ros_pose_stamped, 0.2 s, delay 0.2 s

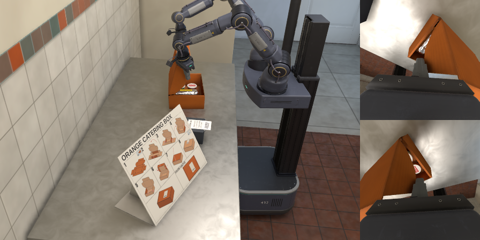R 518 -140 201, -22 21 -95, -50 -86 -7, 0. L 514 147 202, -21 -21 -95, 52 -85 8, 0. Base. Camera 592 1837 1046, -2 -83 -55, -100 1 2
right_pose: {position: {x: 0.5178, y: -0.1401, z: 0.2012}, orientation: {x: -0.956, y: 0.250, z: 0.134, w: 0.074}}
right_gripper: {position: 0.0000}
left_pose: {position: {x: 0.5142, y: 0.1465, z: 0.2016}, orientation: {x: 0.953, y: 0.264, z: -0.132, w: 0.076}}
left_gripper: {position: 0.0000}
base: {forward: 0.0000, left: 0.0000, turn_left: 0.000}

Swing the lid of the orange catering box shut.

right_pose: {position: {x: 0.4894, y: -0.1383, z: 0.1633}, orientation: {x: -0.968, y: 0.234, z: 0.018, w: 0.093}}
left_pose: {position: {x: 0.4856, y: 0.1434, z: 0.1633}, orientation: {x: 0.964, y: 0.249, z: -0.020, w: 0.095}}
left_gripper: {position: 0.0002}
base: {forward: 0.0001, left: 0.0000, turn_left: 0.000}
